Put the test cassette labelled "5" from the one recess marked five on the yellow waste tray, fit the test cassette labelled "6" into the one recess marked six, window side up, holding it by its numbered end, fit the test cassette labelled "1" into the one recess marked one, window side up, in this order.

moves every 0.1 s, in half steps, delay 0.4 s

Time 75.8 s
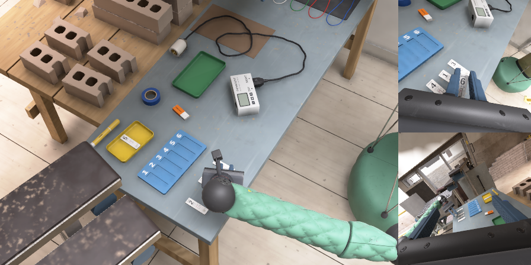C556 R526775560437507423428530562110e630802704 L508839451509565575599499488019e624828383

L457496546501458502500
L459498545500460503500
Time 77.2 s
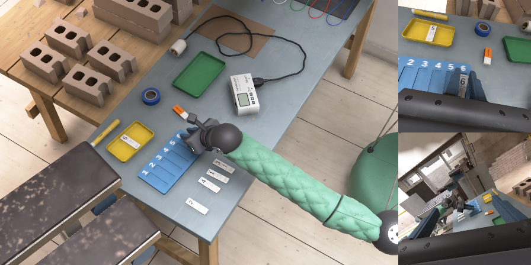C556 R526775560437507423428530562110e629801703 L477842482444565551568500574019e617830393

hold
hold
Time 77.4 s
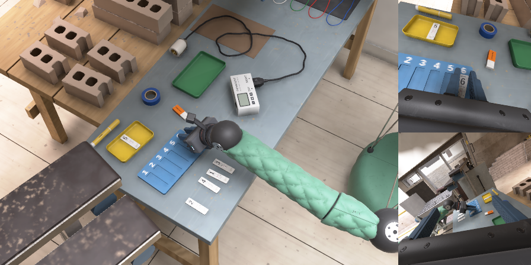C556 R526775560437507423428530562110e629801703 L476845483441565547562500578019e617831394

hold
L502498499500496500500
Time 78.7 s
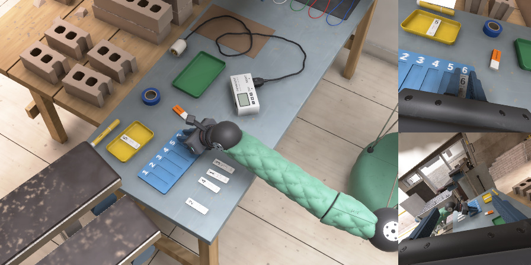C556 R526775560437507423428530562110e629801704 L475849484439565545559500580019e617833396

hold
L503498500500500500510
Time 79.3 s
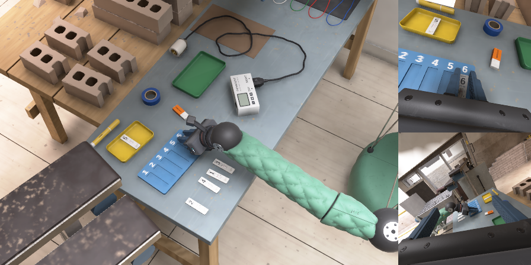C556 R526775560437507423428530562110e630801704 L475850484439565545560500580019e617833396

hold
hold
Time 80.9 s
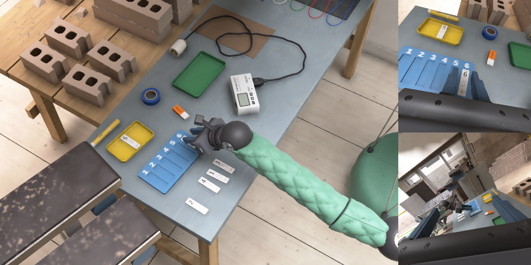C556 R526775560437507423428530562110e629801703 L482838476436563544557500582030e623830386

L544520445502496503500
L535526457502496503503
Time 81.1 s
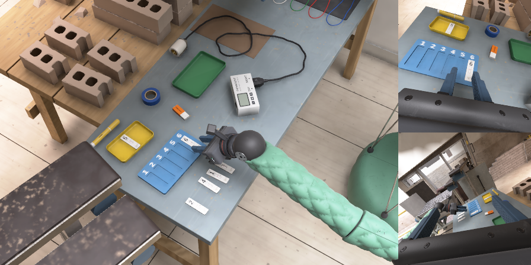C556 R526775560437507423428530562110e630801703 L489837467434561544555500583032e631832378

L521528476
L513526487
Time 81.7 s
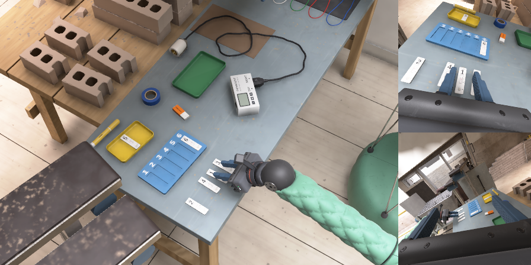C556 R526775560437507423428530562110e629801704 L503843449429556543551500586035e650838364

hold
hold
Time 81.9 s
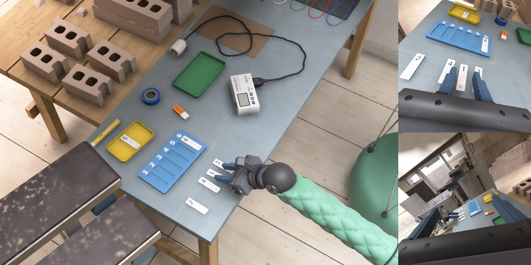C556 R526775560437507423428530562110e630801704 L504845449429556543552500586035e651839364

hold
L503498500
L501498502
hold
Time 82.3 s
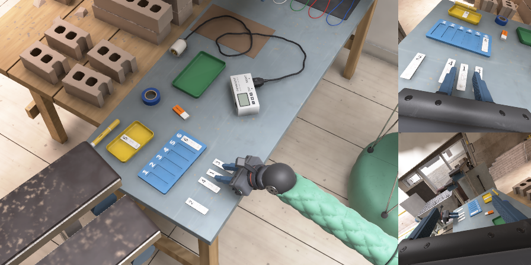C556 R526775560437507423428530562110e629801703 L504845448429556543552500586035e651839364

hold
hold
L495506504498500501492
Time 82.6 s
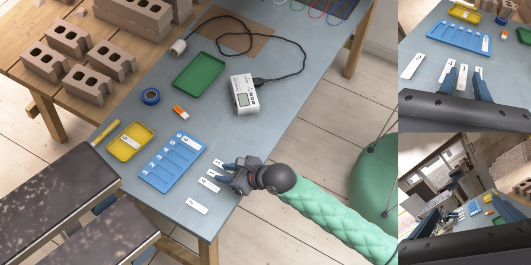C556 R526775560437507423428530562110e630801704 L504845448429556543552500586035e651839364

L489516506
L489520509
L494518505
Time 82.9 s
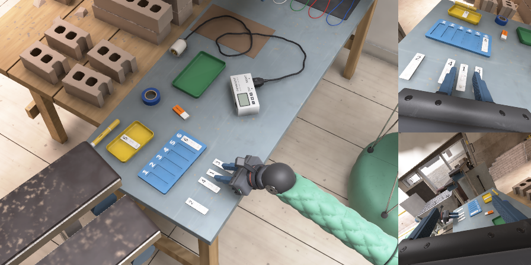C556 R526775560437507423428530562110e630802704 L504845449429556543552500586035e651839364

L498514501501500502500
L500508497
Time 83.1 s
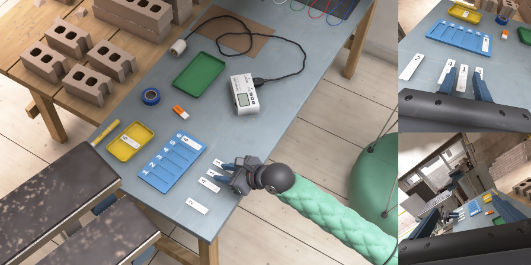C556 R526775560437507423428530562110e630801704 L503847449429556542552501586029e650840365

hold
hold
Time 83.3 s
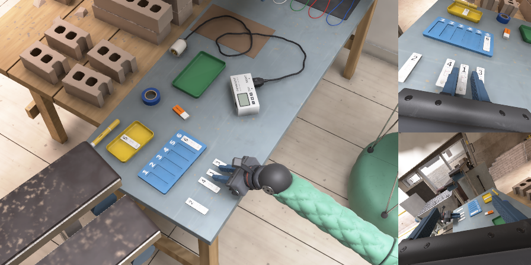C556 R526775560437507423428530562110e630801704 L501849450429556542552500586027e649841366

L503498500
hold
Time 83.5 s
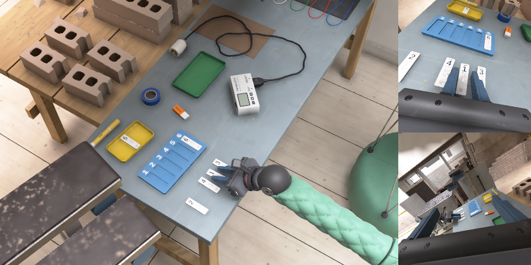C556 R526775560437507423428530562110e630801703 L501851450429556543552500586027e649842367

L502498499500500500473
L502496499
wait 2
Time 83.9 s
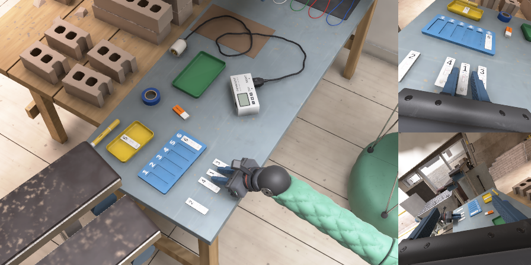C556 R526775560437507423428530562110e630801704 L501851450429556543552500586027e649842367

hold
L504490499
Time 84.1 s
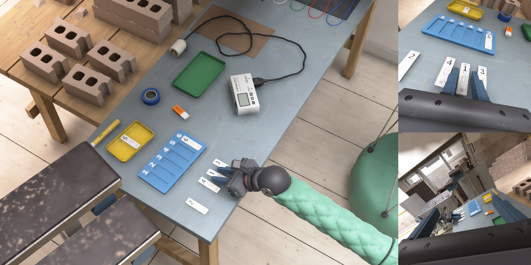C556 R526775560437507423428530562110e630801704 L501851450429556543552500586025e649842367

L503484498
L500474497
L494466499
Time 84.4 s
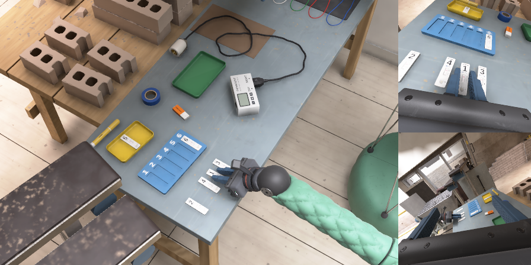C556 R526775560437507423428530562110e630801704 L501851450429556543552500586019e649842367

L482454499500502500500
L463448498500504500500
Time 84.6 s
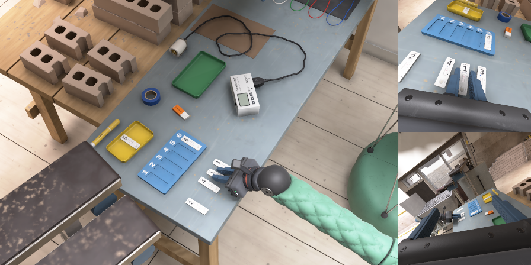C556 R526775560437507423428530562110e630801704 L501850450429556543552500586019e649842367

L438454495500506500500
L417464494500506500500
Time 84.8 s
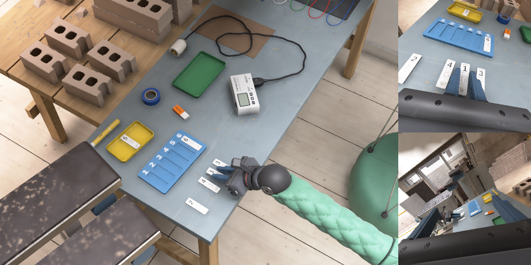C556 R526775560437507423428530562110e630801704 L501848450429556543552500586019e649841367

L405478493500506500500
L400488492500506500500
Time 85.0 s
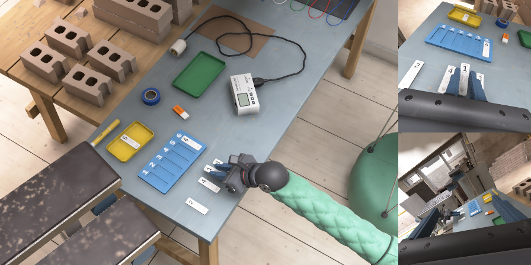C556 R526775560437507423428530562110e630801704 L498843450429556543553500585019e647839367

L405498493500506500500
L411504494501506502500
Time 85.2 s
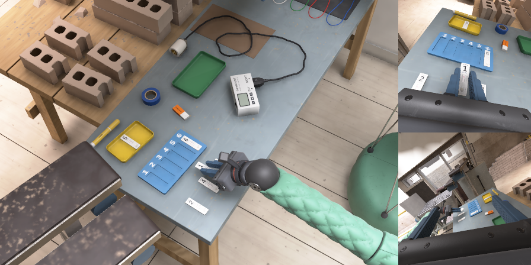C556 R526775560437507423428530562110e630801704 L491839449431556545555500584019e641836370

L423512492500504503500
L438522493498504501500
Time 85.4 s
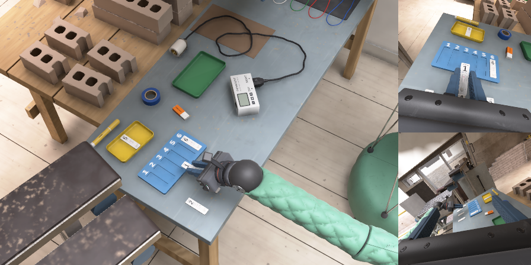C556 R526775560437507423428530562110e630801704 L480837449432556547557500582019e634833375

R504496499 L455526495
L469530496
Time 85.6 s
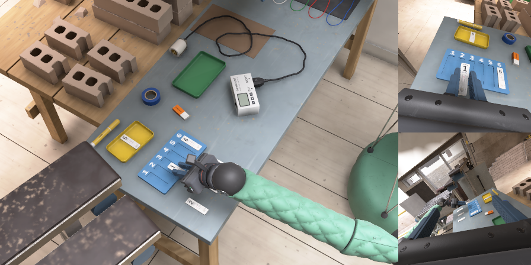C556 R526775560437507423428530562110e629801703 L470838448434557549559499581019e627831381

L485528497
L496520498
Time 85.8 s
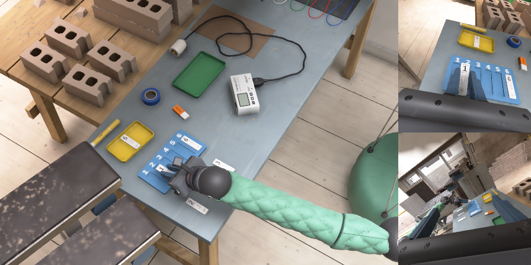C556 R526775560437507423428530562110e630802703 L462840447434556550560500580019e621829387

L502510499
hold
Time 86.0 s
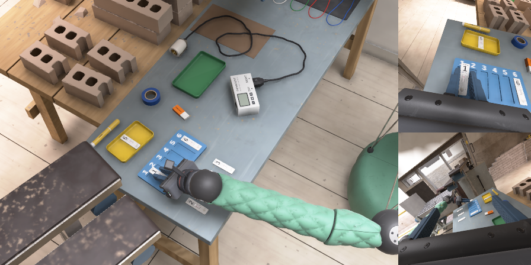C556 R526775560437507423428530562110e630802703 L457843447435556551561500579019e617828392

hold
hold
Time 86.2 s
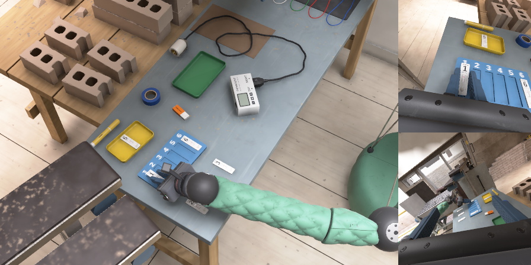C556 R526775560437507423428530562110e629801703 L456846447435556550561500579019e616829395

hold
hold
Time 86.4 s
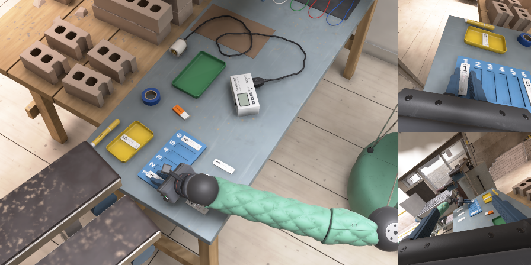C556 R526775560437507423428530562110e629801703 L456847447434556550561500579019e616830395

L505496496
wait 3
L501498502
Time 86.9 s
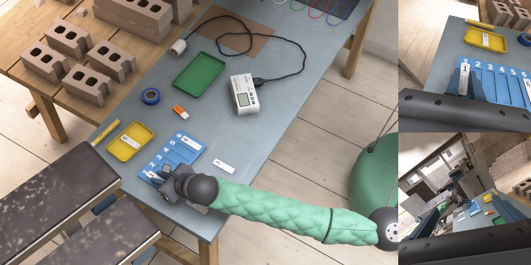C556 R526775560437507423428530562110e630801704 L456847447435556550561500579019e616830395

L501500504
L502500503
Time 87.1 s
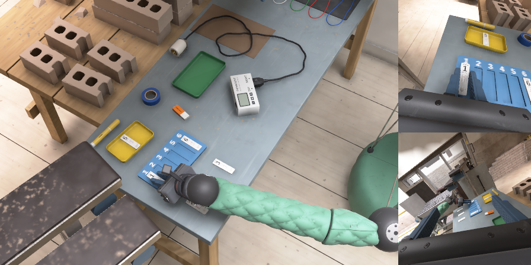C556 R526775560437507423428530562110e629801704 L456847446434556550561500579019e616830395

hold
hold
hold
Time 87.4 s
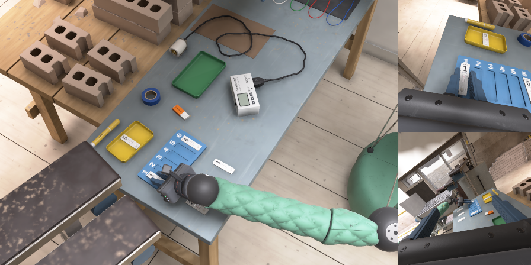C556 R526775560437507423428530562110e629801704 L456848447435556550561500579019e616830395

L502498499
L502502499
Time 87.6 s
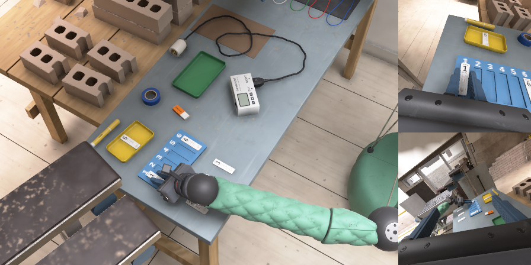C556 R526775560437507423428530562110e629801704 L456848447434556550561500579019e616830395

L502504499
L503504498
hold
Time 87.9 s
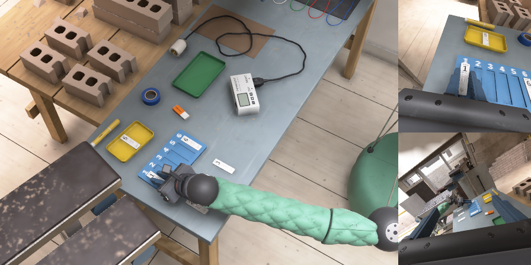C556 R526775560437507423428530562110e629801704 L456848447434556550561500579019e616830395

hold
hold
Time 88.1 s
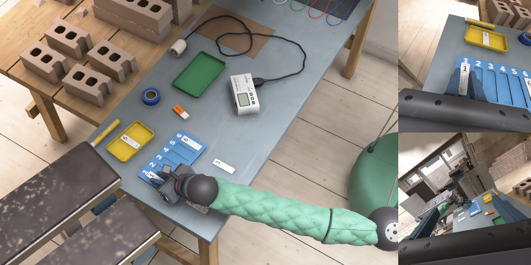C556 R526775560437507423428530562110e629801704 L456849447435556550561500579019e616830396

L503498500500500500510
L503498500500500500507
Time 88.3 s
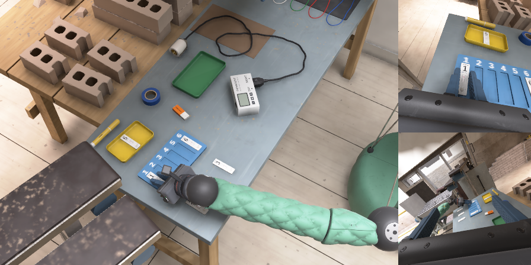C556 R526775560437507423428530562110e629801704 L456849447434556550561500579019e616831396

hold
hold
hold
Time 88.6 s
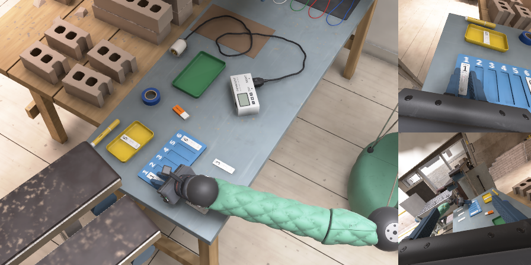C556 R526775560437507423428530562110e629801704 L456849447434556550561500579019e616831396

hold
hold
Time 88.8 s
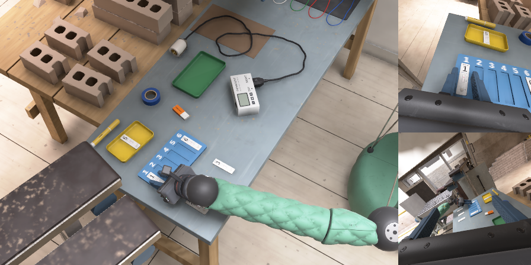C556 R526775560437507423428530562110e629801704 L456849447435556550561500579029e616831396

hold
L503492498
L503484498
L504470499
L506458501501500502503
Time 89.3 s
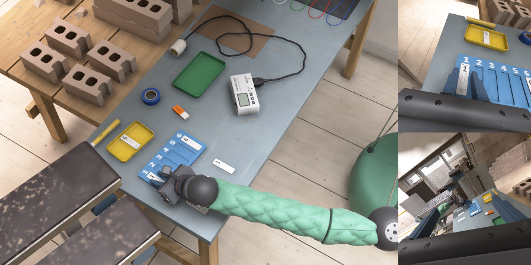C556 R526775560437507423428530562110e629801704 L456849447435556550561500579026e616831396

L511442501
L521430501500500500512
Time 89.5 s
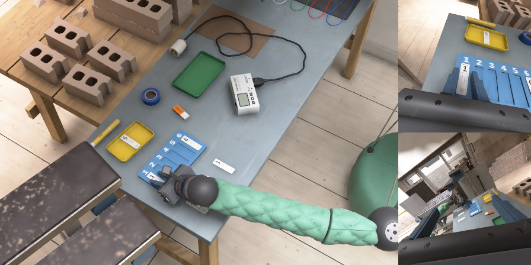C556 R526775560437507423428530562110e629801704 L456849447435556550561500579026e616831396

L536422500
L550420502500500500510
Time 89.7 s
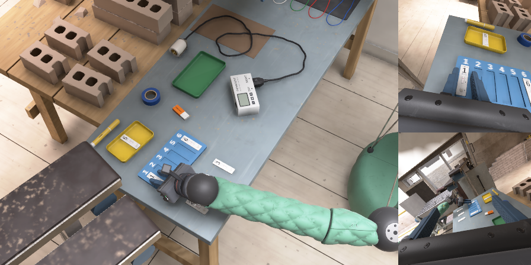C556 R526775560437507423428530562110e629801704 L456846447435556550561500579026e616830395

L561426503
L564440503500502500508
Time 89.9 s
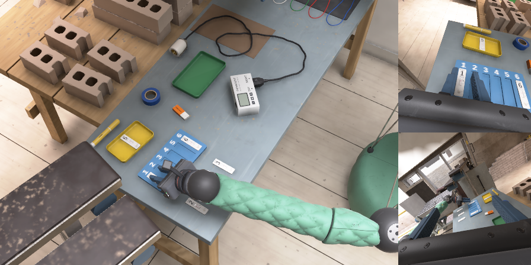C556 R526775560437507423428530562110e629801704 L457840447434556550561500579037e616828394

L559456504
L554468504500502500504
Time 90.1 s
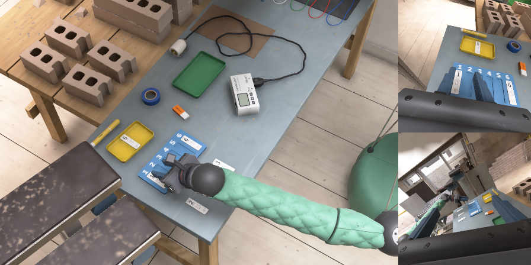C556 R526775560437507423428530562110e629801703 L461833447434556550561500580047e617825390

L542478502
L534484501
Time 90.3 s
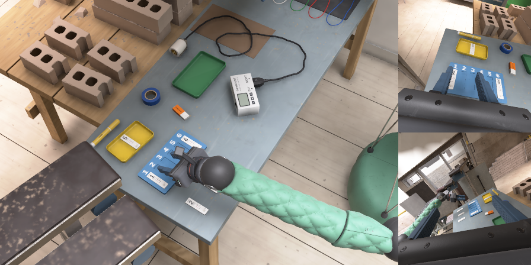C556 R526775560437507423428530562110e629801703 L467826448434556550561500580055e620823385

R504496502 L518488501
L508494501
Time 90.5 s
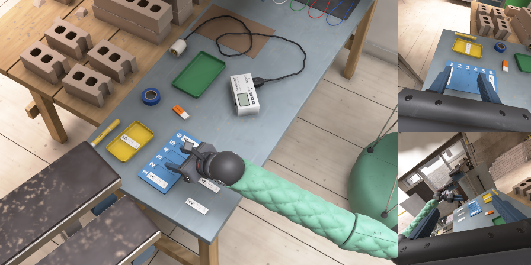C556 R526775560437507423428530562110e630801704 L473822448434556550561501579060e624822380

hold
hold
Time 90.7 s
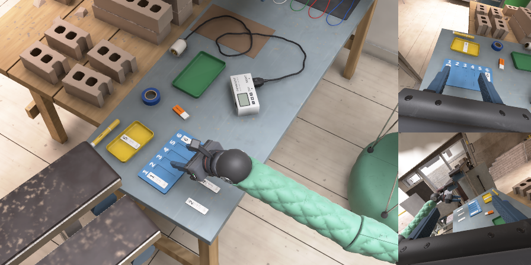C556 R526775560437507423428530562110e629801704 L477820449434556550561501579060e626822378

hold
L503496498
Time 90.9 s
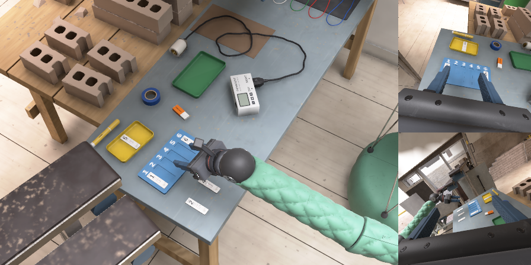C556 R526775560437507423428530562110e630801704 L478819449435556550561500579060e628822376

hold
hold
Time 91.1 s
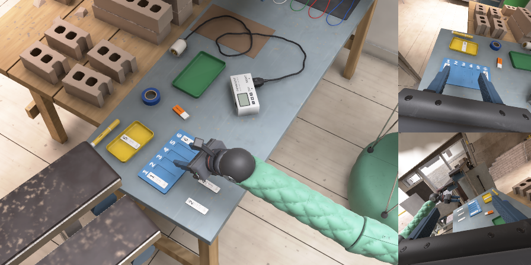C556 R526775560437507423428530562110e630801704 L478819449435556550561500579060e628822376

hold
hold
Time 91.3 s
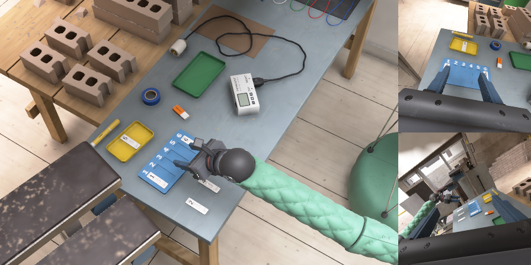C556 R526775560437507423428530562110e630801704 L478819449435556551561500579060e628822376

hold
hold
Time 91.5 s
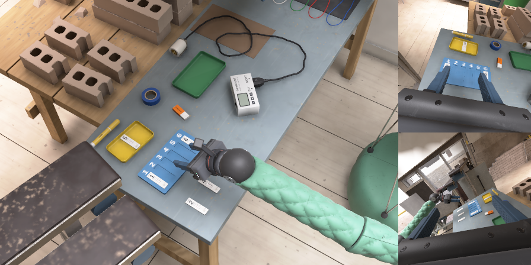C556 R526775560437507423428530562110e630802704 L478819449435556551561500579060e628822376

hold
hold
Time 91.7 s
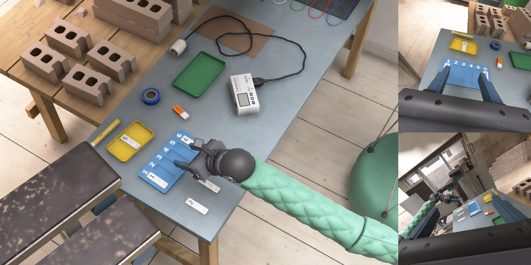C556 R526775560437507423428530562110e630802703 L478819449435556551561500579060e628822376

done
